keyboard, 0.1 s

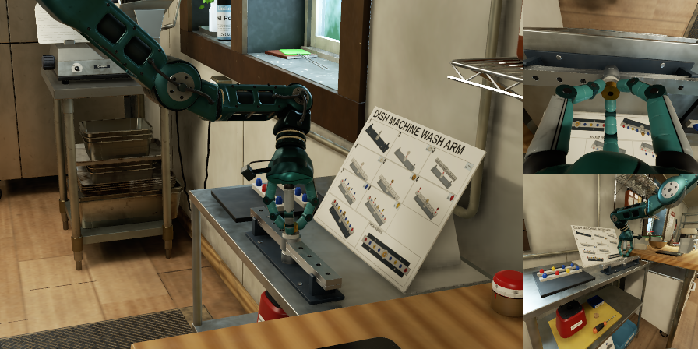R 63 533 1396, 2 100 0, 10 -1 100, 21, tips 0 -18 153, 17 10 151, -17 10 152. Base. Camera 621, 0 29 96, 100 -1 0

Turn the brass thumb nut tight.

> d1 f1 i1 e12 l1 x15
